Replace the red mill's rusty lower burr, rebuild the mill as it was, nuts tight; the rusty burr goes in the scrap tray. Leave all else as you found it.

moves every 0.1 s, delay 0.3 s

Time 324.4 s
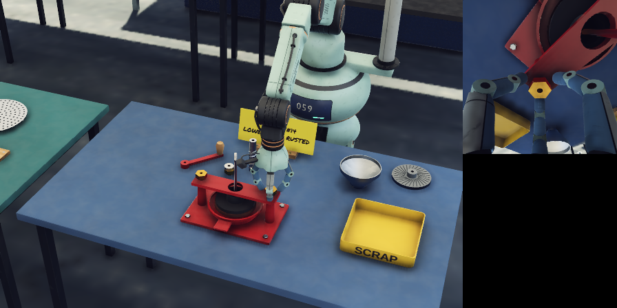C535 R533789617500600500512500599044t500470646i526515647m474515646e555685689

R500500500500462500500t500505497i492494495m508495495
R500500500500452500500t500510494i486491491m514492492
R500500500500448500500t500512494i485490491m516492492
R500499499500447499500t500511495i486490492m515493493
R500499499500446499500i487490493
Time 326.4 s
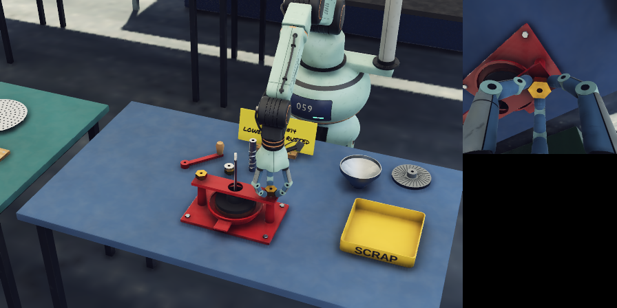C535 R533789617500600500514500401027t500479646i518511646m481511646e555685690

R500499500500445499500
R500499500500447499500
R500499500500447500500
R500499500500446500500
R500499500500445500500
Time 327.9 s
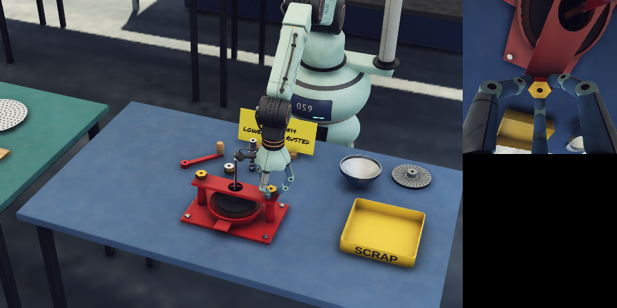C535 R533789617500600500547500588027t500478646i519511646m481511646e555685690

R499499500500506500500t500499500i501500500m499500500
R499499500500515500500t500497500i503502500m497501500
R500500500500525500500t500495500i504502500m496502500
R500500500500537500500t500493500i506504500m495503500
R500500500500546501500i504503500
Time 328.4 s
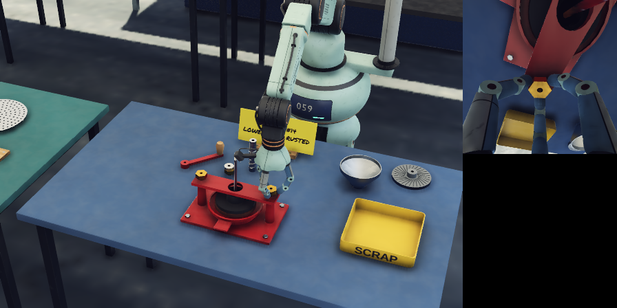C535 R533789617500600500550500587029t500478646i520511647m481512646e555685690

R500500500500551501500
R501500500500552500500
R500500500500552500500
R500500500500552500500
R500500500500552500500
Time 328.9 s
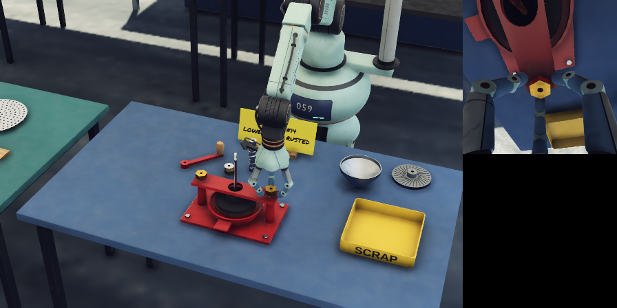C535 R533789617500600500594500533043t500470646i525515646m475515646e555685690

R500500500500552500500
R500500500500552501500
R500500500500551501500
R500500500500552500500
R500500500500552500500
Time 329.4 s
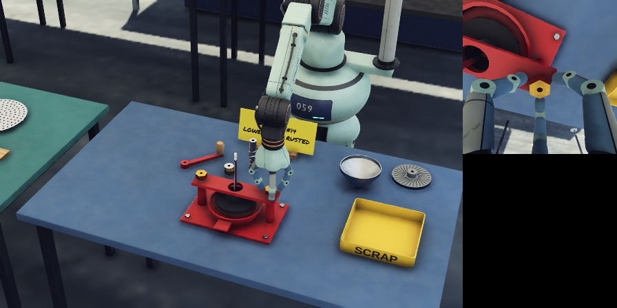C535 R533789617500600500580500440044t500470646i525515646m475515646e555685690

R500500500500552500500
R500500500500552500500
R500500500500552500500
R500500500500552501500
R500500500500552501500
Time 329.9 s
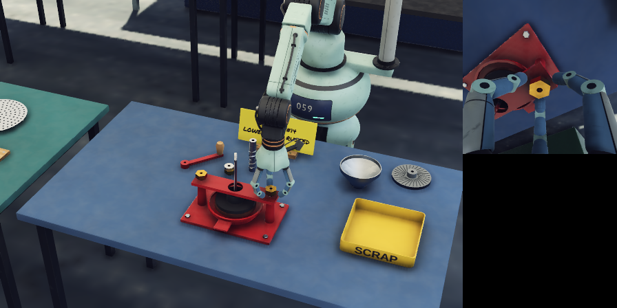C535 R533789617500600500496500400044t500470646i525515646m475515646e555685690

R500500500499551500500
R500500500499551500500
R500500500500551500500
R500500500500552500500
R500500500500551500500
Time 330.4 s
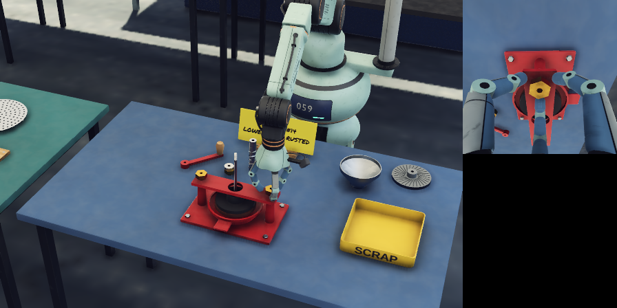C535 R533789617500600500415500447044t500470646i525515646m475515646e555685690

R500500500500551501500
R500500500500552501500
R500500500500552500500
R500500500500549500500
R500500500500530500500
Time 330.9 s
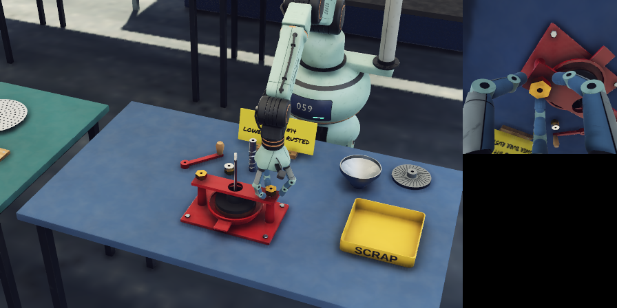C535 R533789617500600500408500540044t500470646i525515646m475515646e555685690

R500500500500511500500
hold
hold
Rt500504500i495497500m504497500
Rt500510500i490494500m510494500
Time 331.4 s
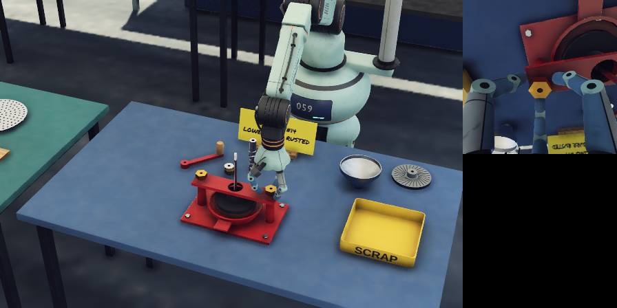C535 R533789617500600500452500588044t500470646i525515646m475515646e555685690

Rt500510500
Rt500505501i499499500m503498500
Rt500501499i495497497m503498498
Rt500505496i489494493m509494494
R500500500500499500500t500506496i488493494m510494494
R500499499500494500500t500508497i488493495m511494495
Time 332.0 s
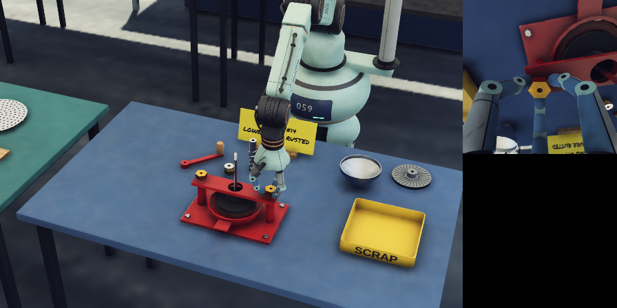C535 R533789617500600500452500588030t500477647i520512647m481511647e555685690

R501499499500486500500
R501499500500470500500
R500499500500455500500t500508497i487491494m513493494
R500499500500449500500t500507497i489492495m512494495
R501499500500448500500t500509497i487491494m513494494
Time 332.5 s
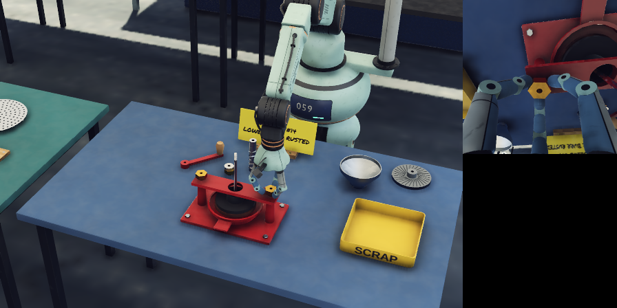C535 R533789617500600500444500583028t500478645i519512646m481511646e555685689

R501499500500447499500t500510496i486490493m515493493
R500499500500447499500t500511495i484489491m517492492
R500499500500447500500
R500499500500447500500i484490492
R500499500500447500500
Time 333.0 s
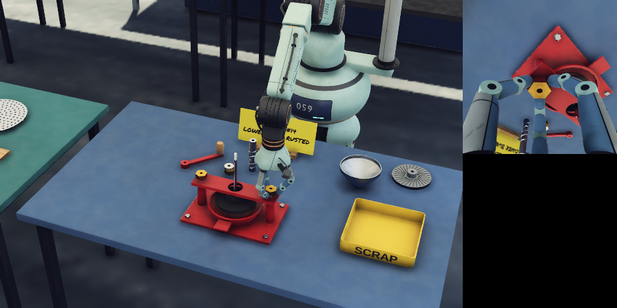C535 R533789617500600500400500505027t500479646i519511646m481511646e555685690

R500499500500446500500
R500499500501447500500
R500499500501447499500
R500499500500446499500
R500499500500446500500
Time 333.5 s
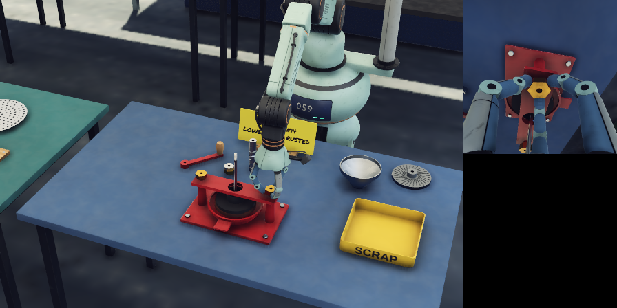C535 R533789617500600499442499419027t500478646i518511646m482511646e555684690

R500499500500446500500
R500499500500447500500
R499500501500447500500
R500500500500451500500
R500497500500469500500
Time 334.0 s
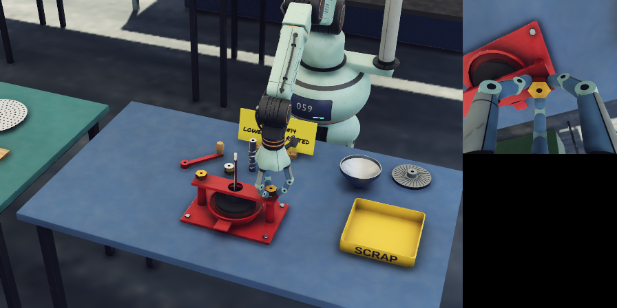C535 R533789617500600500537500407027t500478646i519511646m482511646e555685690

R500494500500488500500m515491493
R500491500t500510496i486492493m512493494
R500490500t500508497i488493495m510494496
R500489500i487493494m511494495
R500490500t500510496i486492493m513493494
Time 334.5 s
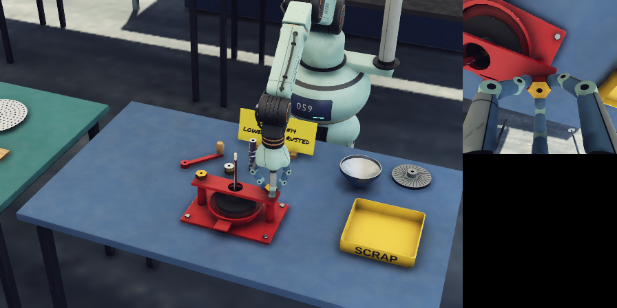C535 R533787617500600500587500451027t500478646i519511646m482511646e555684690

R500494500t500511495i484491492m514492493
Rt500512495i483490491m515491492
hold
hold
R505495498500505500500
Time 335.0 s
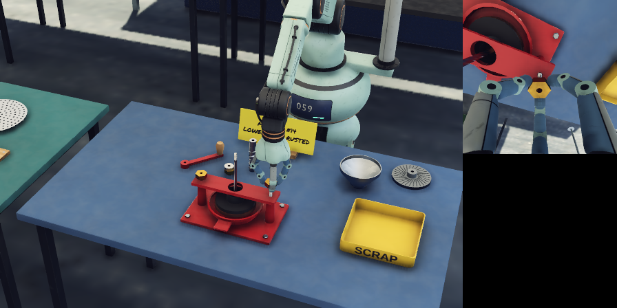C535 R533783617500600500587500451027t500478646i519511646m482511646e556681691

R511492496500512500500
R522497491500525500500
R531507488500536500500
R533514487500543500500
R530518488500547500500
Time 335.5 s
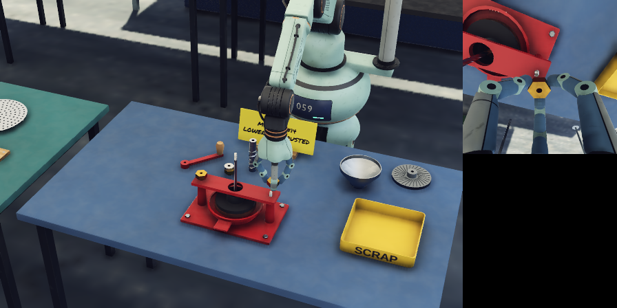C535 R535781616500600499583500443027t500478646i519511646m482510646e557681691

R526522490500548500500
R524525491500549500500
R521527492500548500500
R518531493499547500500
R514535494499543500500
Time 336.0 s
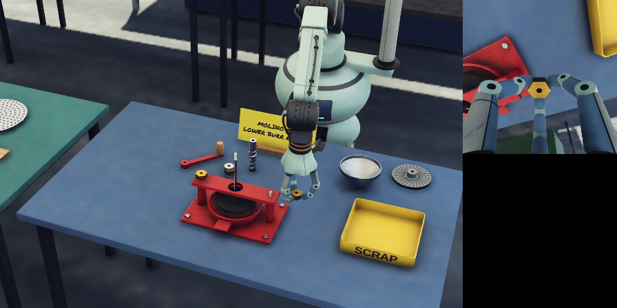C535 R551789610500600500517500401027t500478646i519511646m482510646e565687686

R510538496500538500500
R505535498500525500500
R502529500499511500500
R501519500499504500500
R500509501
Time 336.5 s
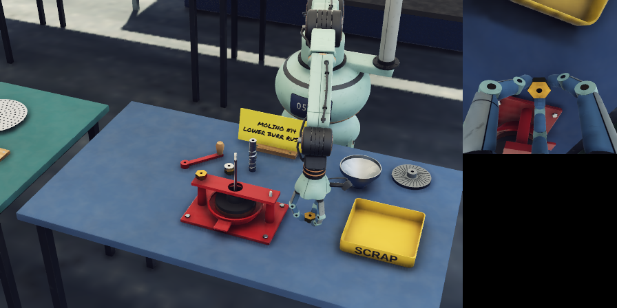C535 R560807606500600501439500421027t500478646i519511646m482510646e569700680

R500503500
R500501500
hold
Ri484491492
Rt500509497i488493495m512494495
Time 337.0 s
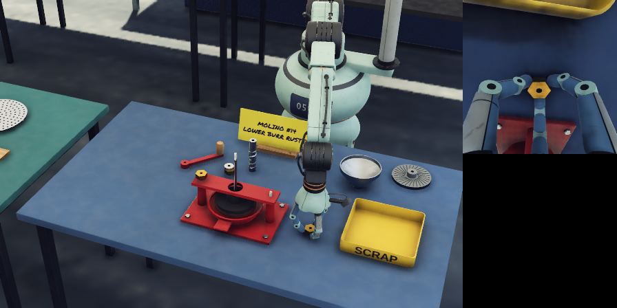C535 R561816606500600500430500428027t500478646i518510646m482510646e569706679

R500500500t500503499i496498499m504498499
Rt500499500i501500500m499500500
R500500500t500497500i503501500m497502500
R500499500t500495500i504502500m496503500
R500497500t500493500i507504500m494504500
R500492500t500495500i505504500
R500483500t500498500i503502500
R499474500500501500500i501501500
R495461501500505500500
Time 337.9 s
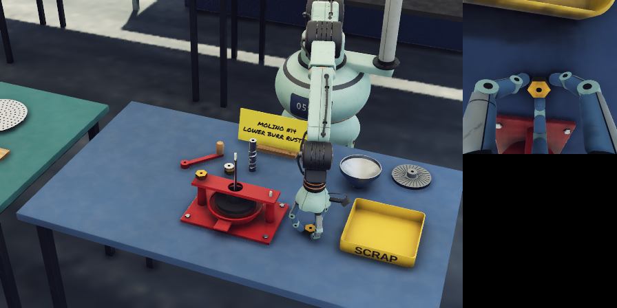C535 R561815606500600500431500428037t500472646i523513647m477513646e569706679

R490454504500511500500
R482451507500518500500
R475455510501522500500
R469456512501525500500
R467460513500527500500
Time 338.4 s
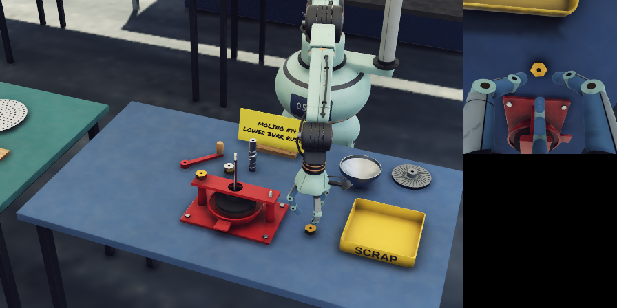C535 R559798607500600499425499434044t500470646i526515647m474515646e568693683

R465462514500530500500
R464466514501531500500
R461467515501532500500
R461470515500532501500
R460473516500533501500
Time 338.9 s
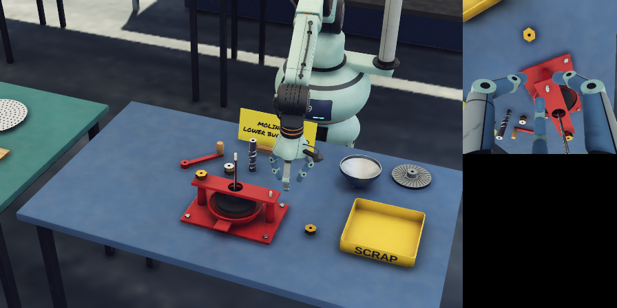C535 R542775613500600499403500477044t500470646i526515647m474515646e561679691

R458474517501534500500
R456479517501533500500
R454482518500534500500
R453489519500533501500
R452496519500531501500
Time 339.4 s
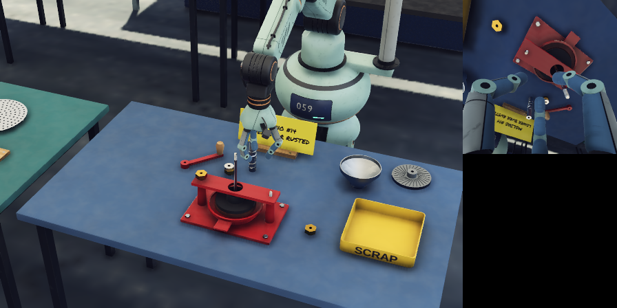C535 R521759622500600500407500538044t500470646i526515647m474515646e552672699

R455510518500529500500
R458523516500529500500
R468536512501526501500
R478545509501523501500
R487549505500519501500
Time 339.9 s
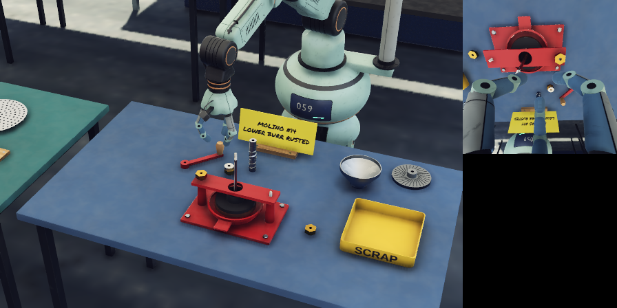C535 R495756632500600499446501584044t500470646i526515647m474515646e540674704

R494546502499514501500
R498539501499508500500
R500533501500503500500
R501523500
R501515500
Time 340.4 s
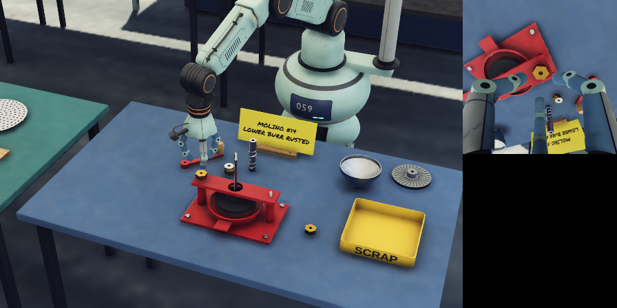C535 R484778636500600500483500599044t500470646i526515647m474515646e532685701

R500507500
hold
hold
Rt500505500i495497500m505497500
Rt500511500i490494500m510494500
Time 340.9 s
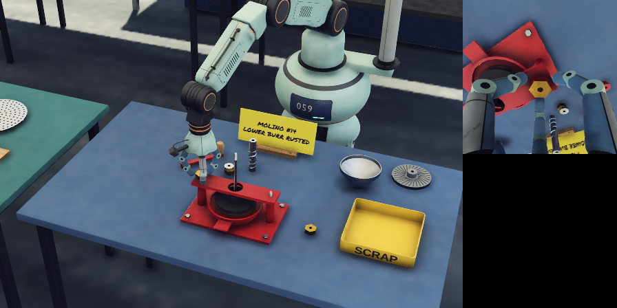C535 R484790636500600500485500599044t500470646i526515647m474515646e531690699

Rt500511500i489494500m510494500
Rt500502499i496498498m504498498
Rt500508495i487492492m512493493
Rt500515491i478487485m521488486
R500500499500499500500i478488487m520489488
R500499499500494500500i479488488m519489489
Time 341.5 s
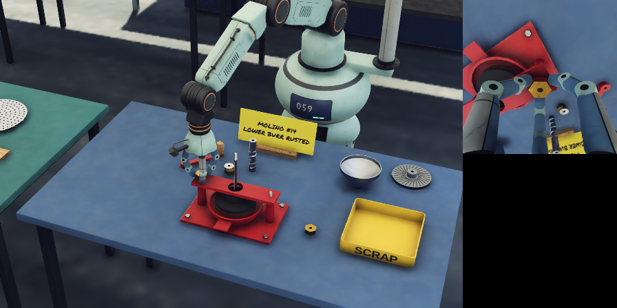C535 R484790636500600500485500599029t500478647i520512648m480511647e531690699

R500498499500486500500t500514494
R500499499500470500500t500516492i477486486m522488487
R500499500500455500500t500518491i475485484m525486485
R500498500500447500500t500521489i472483481m528485481
R500498500500446499500
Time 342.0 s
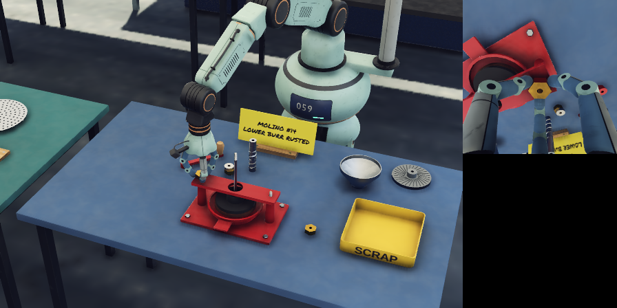C535 R484790636500600500475500597027t500479645i519511645m481510645e531691699

R500498500500446499500
R500498500500447500500i473484482m528485482
R500498500500447500500
R500499500500445499500
R500499500500446499500
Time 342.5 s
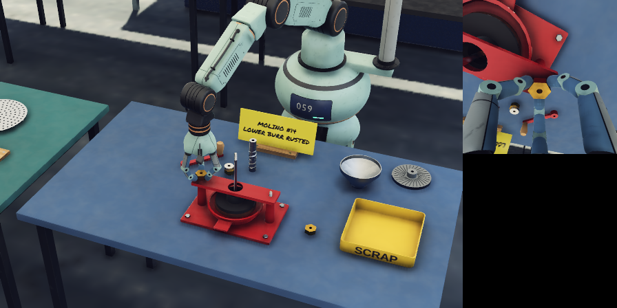C535 R484790636500600500407500537026t500479645i518510645m481510645e531691699

R500498500500446500500
R499498500500447500500
R499499500500446499500
R499498500500445499500
R499498500500446500500
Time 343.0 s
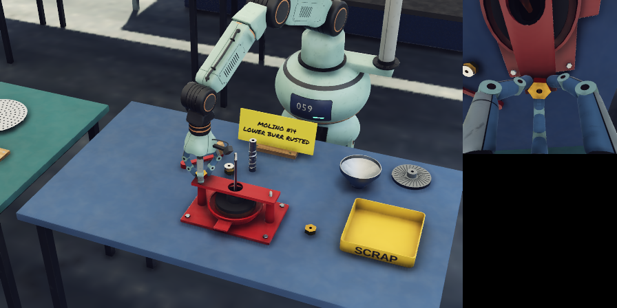C535 R484790636500600500419500441026t500479645i518510645m481510645e531691699

R499499500500447500500
R499498499500446500500
R499498499500446499500
R499499499500446499500
R499499499500445500500
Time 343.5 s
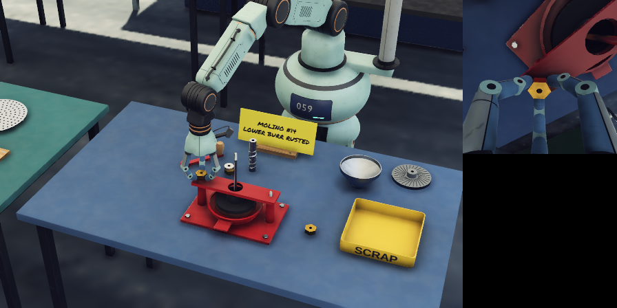C535 R484790636500600500506500400026t500479645i518510645m481510645e531690699

R499499499499446500500
R499499499500446500500
R499498499500446500500
R500498499500446500500
R500499499500450500500
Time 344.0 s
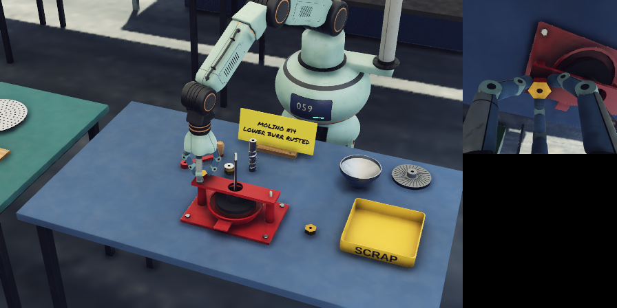C535 R484790637500600500588500453026t500479645i519510645m482510645e531690699

R500499499500469500500
R500499499500488500500
hold
hold
R500499499500503500500t500516492i478488487m522489487
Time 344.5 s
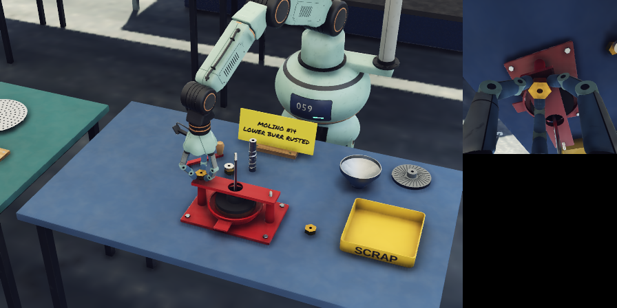C535 R484790637500600500593500537026t500479645i519510645m482510645e531690699

R500499499500506500500t500506498i492495497m508496497
R500499499500515500500t500499500i501500500m499500500
R500499499500525500500t500497500i502501500m497501500
R500499499500539500500t500495500i503502500m495501500
R500500500500549500500i501502499
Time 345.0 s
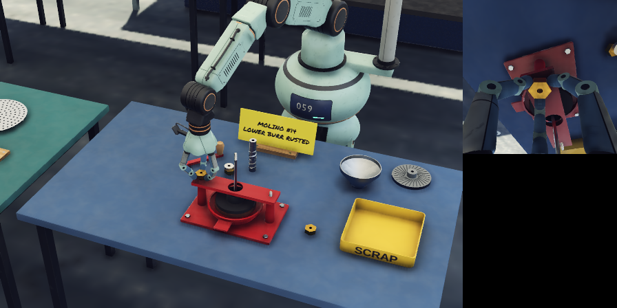C535 R484790636500600500594500535027t500479645i519510646m482511645e531690699

R500501500500553500500t500498500
R500501500500555501500t500499500i502502500m498501500
R500500500500554501500t500498501m498502501
R500499500500554500500t500497501i502502501
R500500500500555500500m498502501
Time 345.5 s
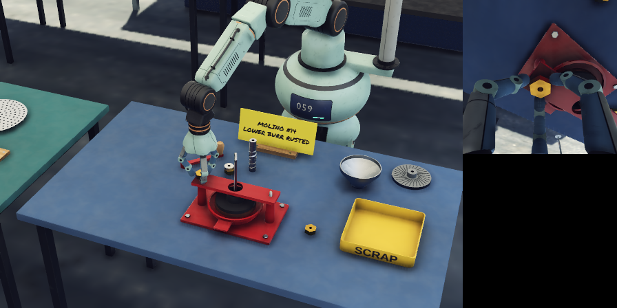C535 R484790636500600500593500462036t500474645i523512646m477512646e530691699

R500500500500555500500i501501500
R500500500500555500500t500499500i501501500
R500500500500554500500
R500500501500554500500
R500500500500555501500
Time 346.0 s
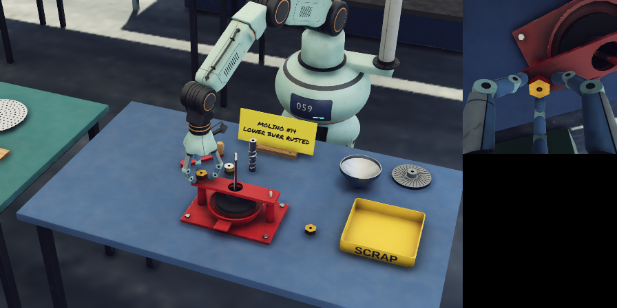C535 R484790636500600500516500401042t500471646i525514647m475514647e531690699

R500500500500555501500
R500500500500554500500
R500500500500554500500
R500500500500555500500
R500500500500554500500
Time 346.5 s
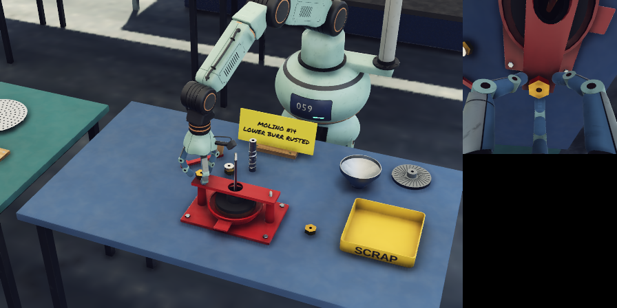C535 R484790636500600500424500435043t500471646i526515646m474515647e531690699

R500500500500555501500
R500500500500554501500
R500500500500554500500
R500500500500553500500
R500500500500555501500
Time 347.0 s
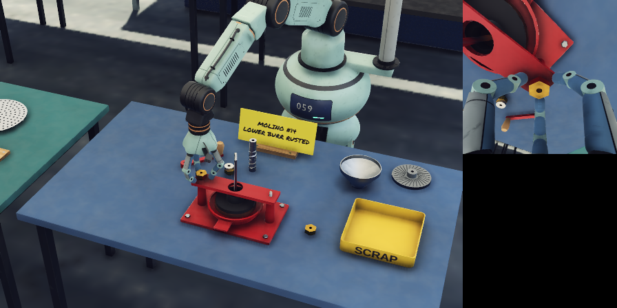C535 R484790636500600500405500531043t500471646i526515646m474515647e531691699

R500500500500554501500
R500500500500554500500
R500500500500555500500
R500500500500551501500
R500500500500532501500
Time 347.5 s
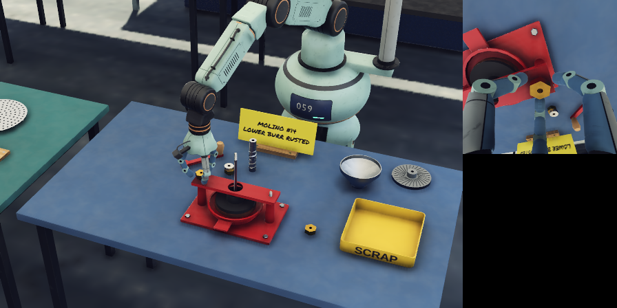C535 R484790636500600500476500597043t500471646i526515646m474515647e531690699

hold
R500499500500501500500
R500499500500500500500
R500500500
Rt500505500i495497500m505497500
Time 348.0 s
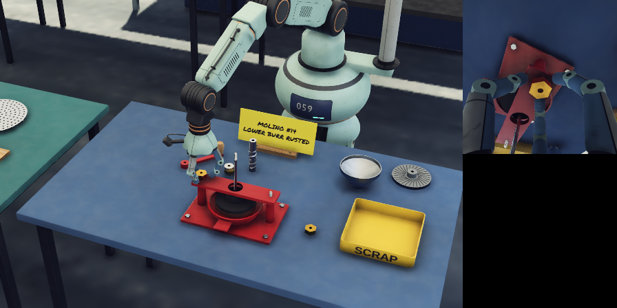C535 R484790636500600500544500590043t500471646i526515646m474515647e531690699

R500500500500498500500t500511500i490494500m510494500
R500500500500494500500i490494500m510494500
R500500500500486500500t500501500i497498499m503498499
R500500500500475500500t500503498i493496496m507496496
R500501500500462499500t500509495i487492492m514493492
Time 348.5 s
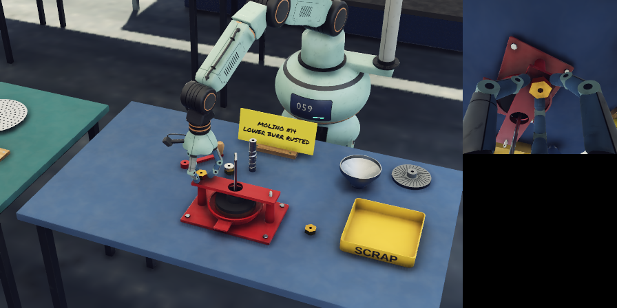C535 R484790636500600500542500591031t500477646i521512647m480512647e531690699

R500500499500452499500m514494493
R500499500500447500500t500508497i490494496m512495495
R500499500500445500500t500509497i489493495m514494494
R500499500500445500500t500510496i488492494m515493493
R500499500500447500500t500511495i487491493m516493492
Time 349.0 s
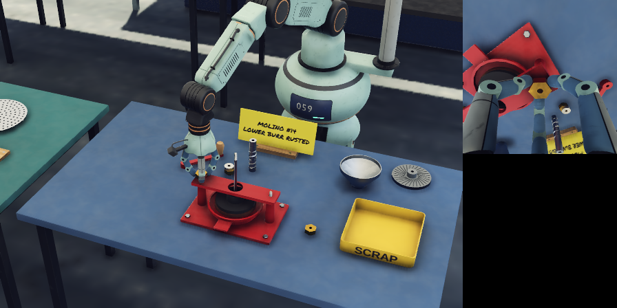C535 R484790636500600500480500598027t500478645i518511646m480510646e530691699

R500499500500446499500
R500499500500447499500i487492493
R499499500500446500500
R499499500500446500500
R499499500500446499500
